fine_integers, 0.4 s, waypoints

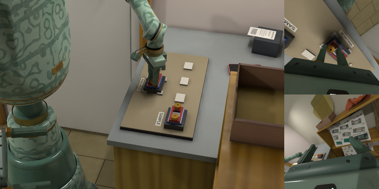R 407 -446 384, 80 60 -10, 52 -76 -37, 110. L 350 310 69, 0 0 -100, -71 70 0, 31. Base. Camera 860 -967 1071, -31 72 -62, 92 40 1
40718,-44605,38399,-19231,-2474,-15298,11000,34971,31040,6869,12075,-28974,-26,3117,0,0,0

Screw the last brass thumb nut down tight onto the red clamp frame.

40721,-44610,38398,-19229,-2476,-15302,11000,34963,30944,6886,22314,-22041,13,1417,-6,5,-2
